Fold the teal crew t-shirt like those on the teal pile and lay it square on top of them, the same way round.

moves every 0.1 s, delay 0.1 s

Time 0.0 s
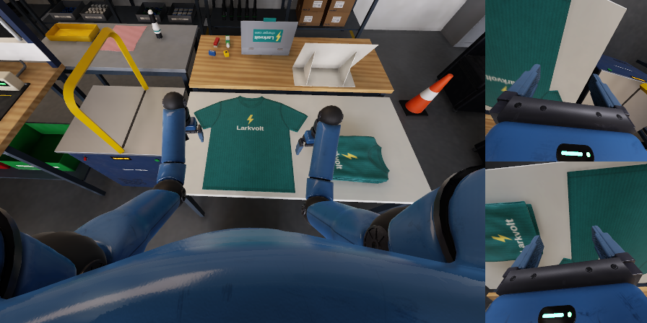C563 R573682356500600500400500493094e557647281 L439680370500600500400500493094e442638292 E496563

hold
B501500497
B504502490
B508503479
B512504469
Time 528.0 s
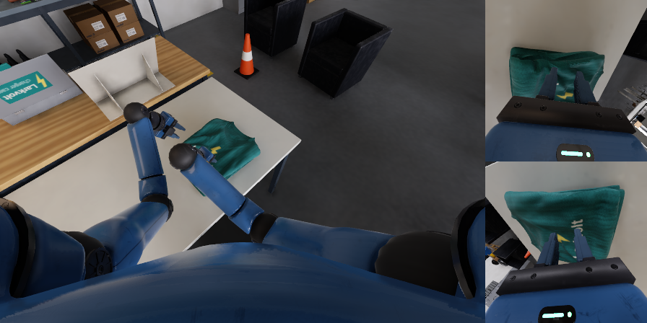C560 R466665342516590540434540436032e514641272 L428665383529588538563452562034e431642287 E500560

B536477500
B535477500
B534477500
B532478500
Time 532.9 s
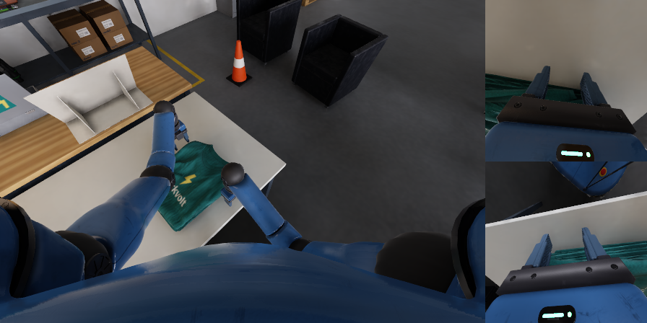C560 R490693315500600500429500430060e542652257 L421693386500600500571500570060e434629307 E500560

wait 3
L500501499
R500500500 L499501498
L499501497
R499500501 L499501497
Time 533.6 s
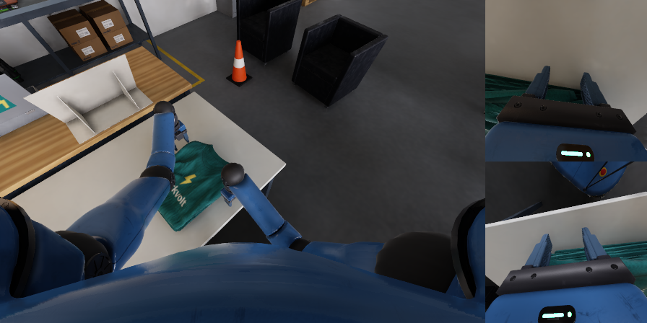C560 R490693315500600500429500430060e542652257 L421693386500600500571500570060e434629307 E500560

R498500502 L499501497
R498499502 L499501496
R498499502501500499500 L500502496
R497499503 L501501496
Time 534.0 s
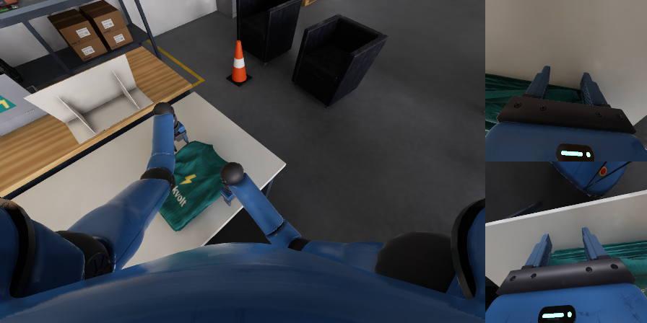C560 R489693316500600500429500430060e541652258 L420693384500600500571500570060e434630305 E500560

R497499504500500500500 L501500495
R497500504 L501500495
R496500503 L501500495
R496499503 L502500495
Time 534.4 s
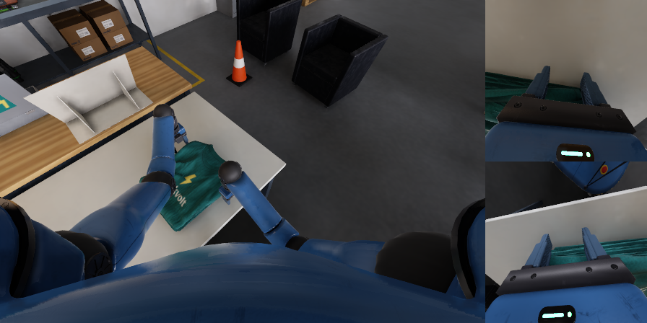C560 R488693318500600500429500430060e540651259 L421694382500600500571500570060e434632303 E500560

R496499504 L503500495
R496499504 L503499496
R496500504 L503500496
R496500504 L503500495
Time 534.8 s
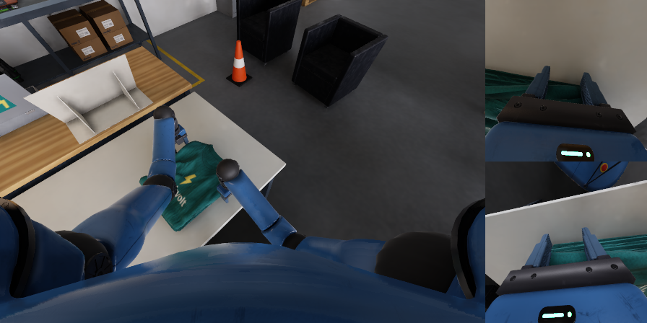C560 R486693319500600500429500430060e538651261 L422694380500600500571500570060e435634301 E500560

R496499504 L503499495
R496499504 L503499496
R496499504 L503499497
R497499503 L503500496
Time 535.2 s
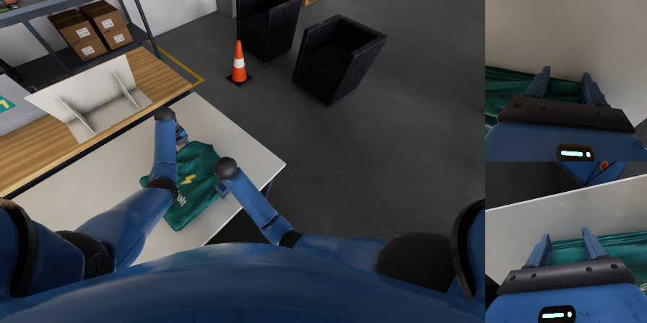C560 R484693321500600500429500430060e537650263 L423694378500600500571500570060e436636299 E500560

R497499503 L504500496
R496499504 L504499497
R495499505 L503499497
R495499505 L503499496
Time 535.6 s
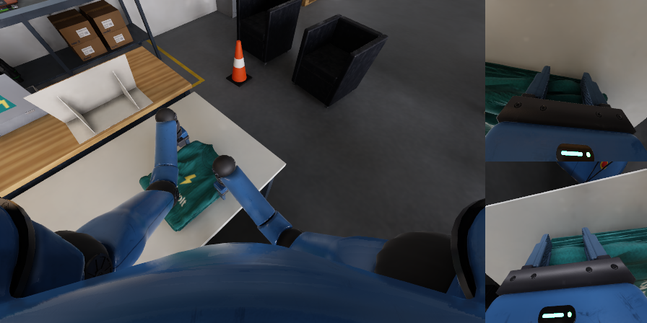C560 R483693323501600500429500430060e535650265 L424694377500600500571500570060e436637298 E500560

R495499505 L504500496
R500500499 L500501500
R500500499501499501500
hold
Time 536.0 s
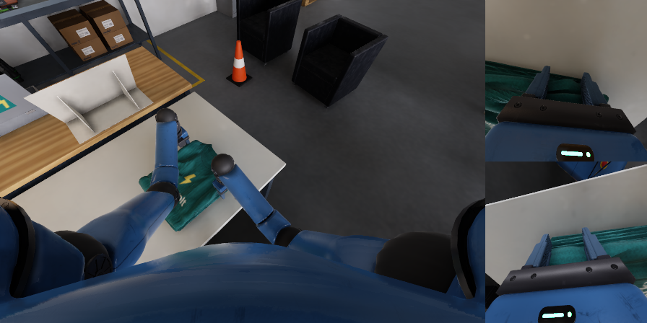C560 R483692323501600500428501431060e535650265 L424693377500600501571500570060e437637298 E500560

hold
hold
hold
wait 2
R506498492500499501500 L493499506500501500500
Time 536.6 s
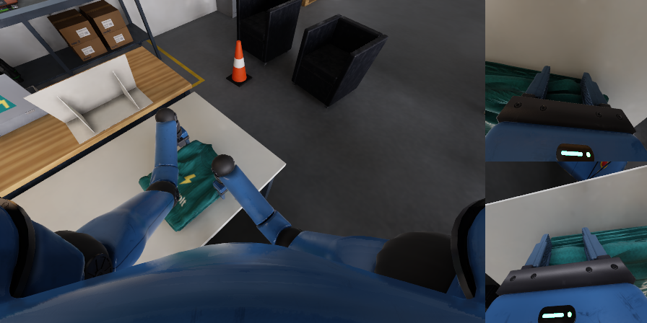C560 R483693323501600500428501430060e535650265 L424693377500600500571500570060e436637298 E500560

R512497486500499502500 L487498512
R512497487 L488496511
R508496492501500501500 L493496507
R506496494 L495495505
